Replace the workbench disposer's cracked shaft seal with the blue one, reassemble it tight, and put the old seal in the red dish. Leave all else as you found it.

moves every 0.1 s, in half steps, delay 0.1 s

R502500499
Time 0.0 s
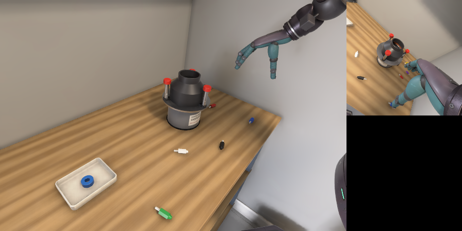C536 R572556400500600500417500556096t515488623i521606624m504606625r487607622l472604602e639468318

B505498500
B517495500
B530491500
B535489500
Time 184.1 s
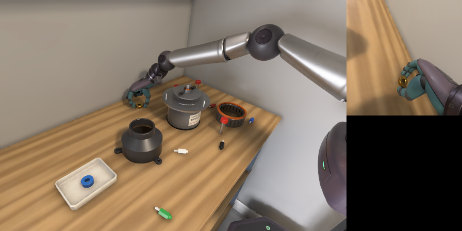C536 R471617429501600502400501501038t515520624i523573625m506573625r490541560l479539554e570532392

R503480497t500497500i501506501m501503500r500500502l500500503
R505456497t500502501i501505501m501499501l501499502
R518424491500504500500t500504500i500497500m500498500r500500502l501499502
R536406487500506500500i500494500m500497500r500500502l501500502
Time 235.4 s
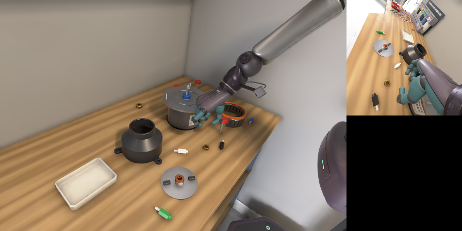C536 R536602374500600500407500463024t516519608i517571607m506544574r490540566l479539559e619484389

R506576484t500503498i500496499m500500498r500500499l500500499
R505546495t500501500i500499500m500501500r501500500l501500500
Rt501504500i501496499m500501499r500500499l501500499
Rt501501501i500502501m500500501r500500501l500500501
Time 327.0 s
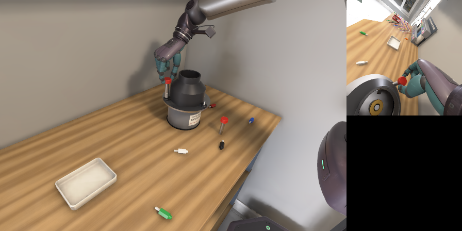C536 R500572405500600500416500446011t515528624i516564625m507545563r490542556l478542551e583487375

R502500499500622500500
R502502499502616499500
R502502499502610499500t504518495m500501500r500501500
R502502499502602499500e444490370
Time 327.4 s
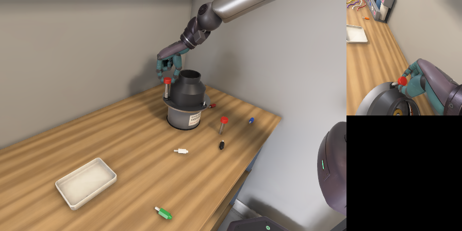C536 R500572405500600499402501517011t514528624i516564625m507545563r490542556l478542551e586475359

R502502499502596499500
R502502499502594499500
R502502499502596499500
R501502498501600498500
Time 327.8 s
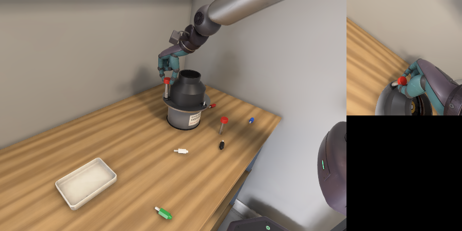C536 R500573405499600499429500571011t515528624i516564625m507545563r490543556l478542551e576475336

R499500498503608497500
R499500498503614497500e398654384
R499500498503620497500
R499500498501622498500
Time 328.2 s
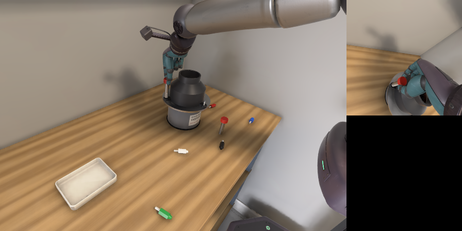C536 R500573405499600499489501599012t515528625i516564625m507545563r490543556l478542551e558494310

R499500498501622498500
R499500498499622498500
R499500498499622496500
R499502498499620496500t506519494i502484495
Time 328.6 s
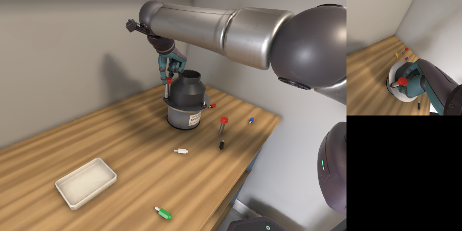C536 R500572405498600500560501580011t513528624i516564625m507545563r490543556l478542551e547515313

R501502498499592496500
hold
R503500497498518499500
hold
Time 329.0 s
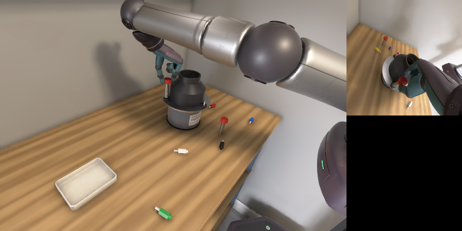C536 R500573405500600501591500541011t514529624i515565625m507545563r490543556l478542551e543523332

hold
R502500499498492499500t503516495i502485495
R500500500498480499500t502507498i501493498e499504480
R500500500500446500500t500499500i500501500
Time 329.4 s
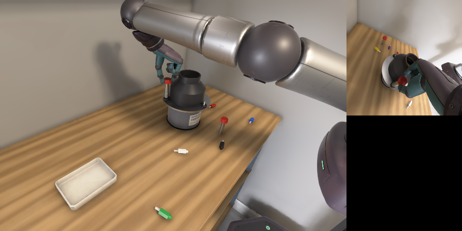C536 R500573405500600500591500542011t515529624i515565625m507545563r490543556l478542551e543523333

R500500500500410500500t500497500i500502500
R501498498500386500500t500496500i500504500
R503498497501376498500t500494500i500505500m500500502r500498502l500499501e537436389
R505498497501374498500i500505500m500499506r500498506l501498505
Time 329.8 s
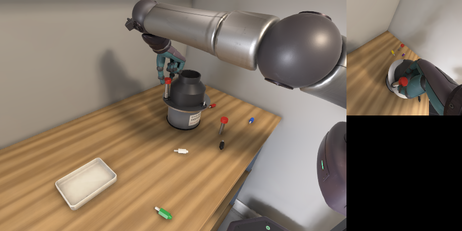C536 R500572405498600499558502582016t515525624i515568625m507545563r490543556l478542551e545518317

R503500497503374497500i500502500r500500505l500499504
R504500499503374497500t500499500m499500506r500499503l500499503
R504500499502376499500m499500505r500500502l500500502
R504500499502382499500m500500502r500500502
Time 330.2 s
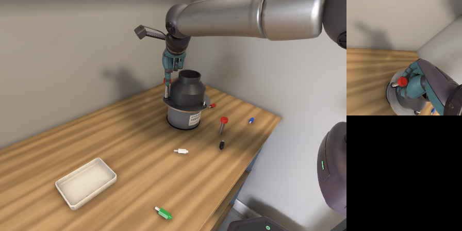C536 R500573405500600499484501599021t515522624i515572625m506545570r490541561l478540555e555500308

R501500498502390499500m500500502r500500502
R499498496502398499500m500500502r500500502l500500502
R499494498502402501500r500500502
R499492498501404502500r500500502e586462647
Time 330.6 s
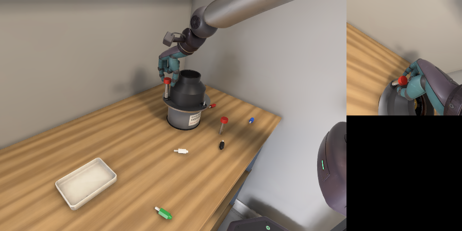C536 R501574405501600499427501569021t515522624i515572626m506544573r490541564l478540557e571478329

R500490500501398502500m500499501r500500502l501500501e571486641
R498490499501388502500l501500501e553510633
R498492501501380502500r500499501e535530625
R499494502499376502500l500499501e511550613
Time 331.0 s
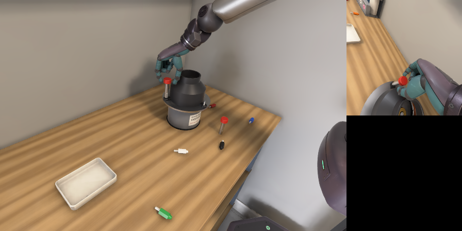C536 R500573405501600501401501513021t515522624i515572626m506543574r490541566l479540559e584474354

R501496502499374502500
R502496501497374503500
R502496501499374502500
R504498501498374501500
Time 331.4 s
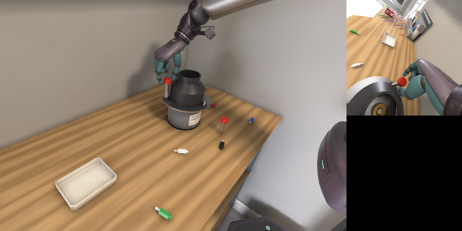C536 R500572405500600501419501441021t515522624i515572626m506543574r490540566l478539560e584483372

R504498501500374500500
R504500501499374498500
R504498501498404499500
R504500501498446499500
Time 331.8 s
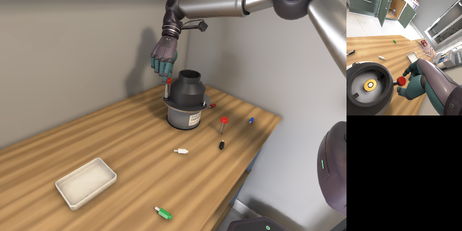C536 R500572405499600501483501401021t515522624i515572626m506543574r490540566l478539560e573502381

R506498500
hold
hold
hold
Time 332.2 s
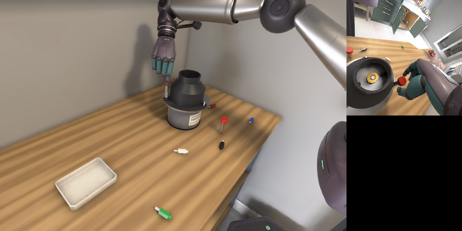C536 R500572405500600500497500400021t515522624i515572626m506543574r490540566l478539560e568511382

hold
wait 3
Rt500508500i500491500
R504500499500502500500t500512500i501488500
R504500499500504500500t500509500i501491500
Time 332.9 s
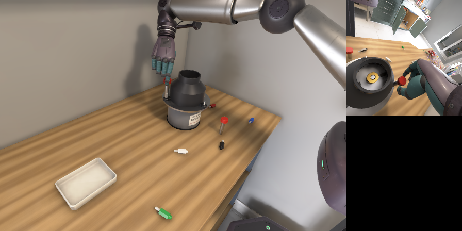C536 R500572405500600500497500400015t515525624i515568626m506543574r490540566l478539560e568511382

R504500499500506500500t501503499i501496498r500500499
R504500499500514500500t501509497i501490496m500500498r500500497l501501498
R504500499500528500500t502515495i502484494m500500497
R504498501500564500500t502516495r500500497l501501497e541430489
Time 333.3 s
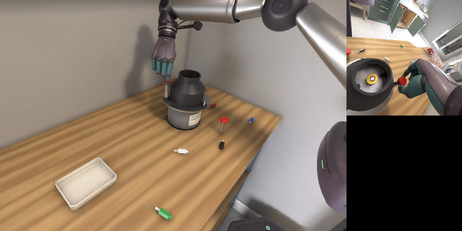C536 R500572405500600500491500400011t515528624i515565625m506543573r490540564l479539559e569510382

R504496499500598500500t502516495i502484495m500500497r500500497
R504496499501624502500m500500497r500500497l500500498
R504496499501632502500m500500497r500500497l500500498
R504496499501634502500m500500497r500500497l500500498
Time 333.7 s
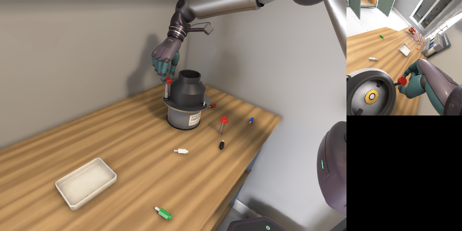C536 R500572405500600500437500422010t514528624i515564625m506543569r490540561l479540556e578494379

R502498499500634500500
R502498499502634499500t504516495m500500497r500501497l500501498
R504498499502630499500e493444384
R504498499502618501500m500500497l500501498
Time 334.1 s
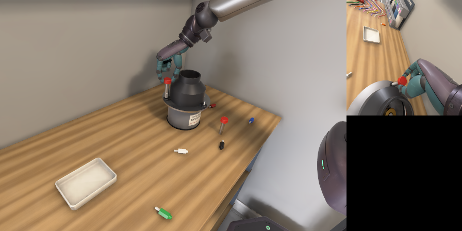C536 R500572405501600500400501494010t514529624i515565625m506543566r490540558l478540553e587477365

R504498499502606501500
R501498498502596501500t502515496m500501498r500501499l500501498
R501498498502592499500
R501498498502590499500
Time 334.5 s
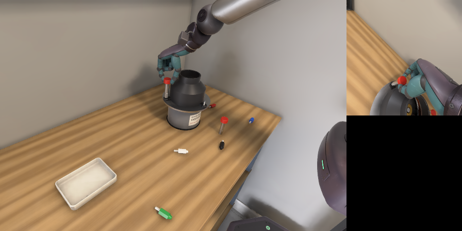C536 R501573405500600499417500556010t516529624i515565625m507544563r490541557l478542551e581473344

R502498499502594499500m500501500r499502499
R500496500502606499500e392624344
R499494498501618498500
R499494498501626498500
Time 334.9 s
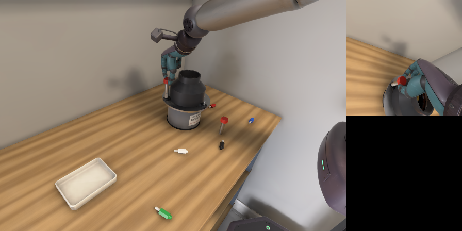C536 R501573405499600499465501594011t516528624i515564625m507545563r490543556l478542551e564485318

R499494498503630497500
R499496498503634497500
R499496498501634498500
R501496498500634500500
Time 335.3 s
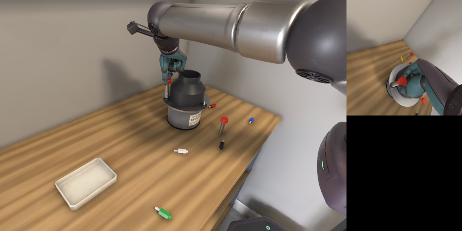C536 R500572405499600500544501590011t514528624i515564625m507545563r490543556l478542551e549511309

R502496499499622498500
R504496499499582498500
R504496499499540498500
hold
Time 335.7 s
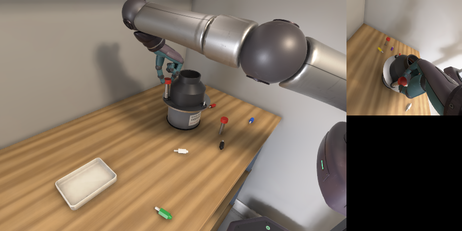C536 R500572405499600501589500545011t513528624i515565625m507545563r490543556l478542551e543522329

hold
hold
hold
Rt504517495
R502494499
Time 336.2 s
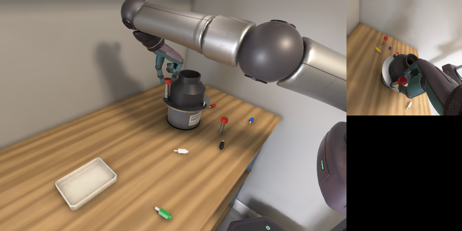C536 R500572405500600501590500543011t514528624i515565625m507545563r490543556l478542551e543522331

hold
hold
R502494501500494500500t503511497i502489497
R502494501500482500500t501503499i501497499
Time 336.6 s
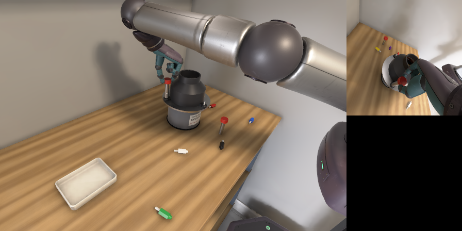C536 R500572405500600500590500543011t514529624i515565625m507545563r490543556l478542551e543522331

R502494501500448500500t500499500i500501500e504486435
R502494501500412500500t500497500i500503500
R504496499500388500500t500495500i500505500
R505496497500380500500e540432392
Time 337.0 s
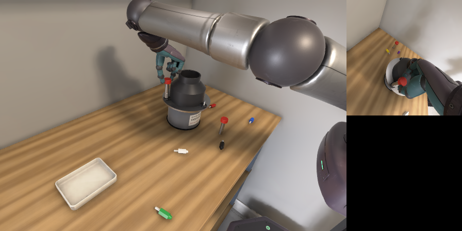C536 R500572405500600500569500572015t515526624i515568625m507545563r490543556l478542551e544520322

R506498498502378499500m500499503r500499502l500499501
R504500501502376499500m500499506r501497503l501497503
R504502501502376499500t500499500m500498507r500499505l500499504
R504502501500378500500m500499507r500499504l501499503
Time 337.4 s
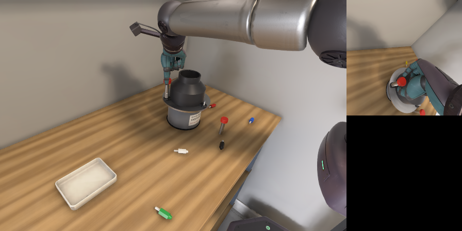C536 R500572405500600499501501600019t515523624i515571625m507544567r490541558l478540552e552505307

R504502499501386502500m500500505r500501505l501499506
R504500499501394502500m500500502r500499505
R501498498501400502500m500500502r500499504
R501494498501404502500m500500502r500499503
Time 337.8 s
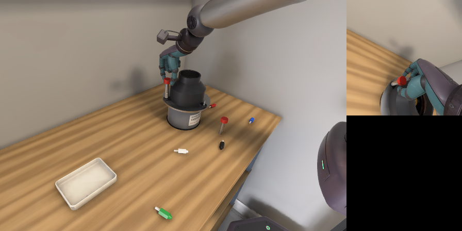C536 R501573405501600499437501577020t515522624i515571625m507543573r490541564l479539558e568481323

R501492498501406504500
R502492499499398504500e571488641
R500492500499388502500e551514632
R500494500499380502500e528534623
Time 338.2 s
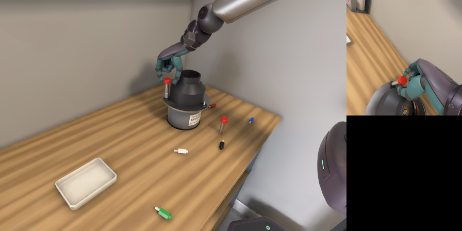C536 R501572405502600501404501527020t515522624i515571625m507543574r490540566l479539559e583473349

R500496500497376503500
R502496499497376503500
R502498501497376503500
R504498499496376501500
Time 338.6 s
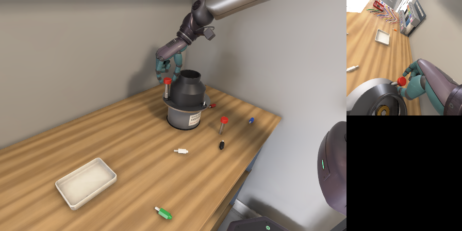C536 R500572405500600501411501454020t515522624i515571625m507543574r490540566l479539559e586480369

R504498501498376501500
R504498501498378499500
R504500499498380499500
R504500499498412499500
